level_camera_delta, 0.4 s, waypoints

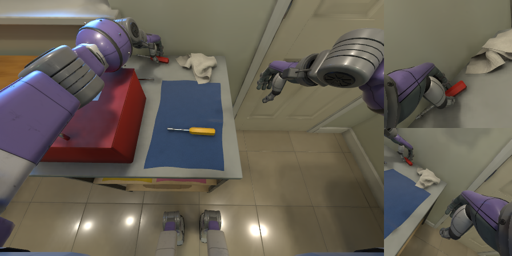R 227 353 316, -10 99 -1, -2 0 100, 38, tips 15 20 124, 21 73 126, 4 73 125, -12 74 122. L -156 444 609, 5 99 13, -33 14 -93, 20, tips 16 -29 124, 21 -63 126, 4 -63 125, -13 -61 122. Base. Head 0 62. Camera 1315, 0 88 47, 100 0 0

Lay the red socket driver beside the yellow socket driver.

R500500500500500500501t500500500i500500500m500500500r500500500 L505475493499499500485t500482494i500511496m500503499r500503499
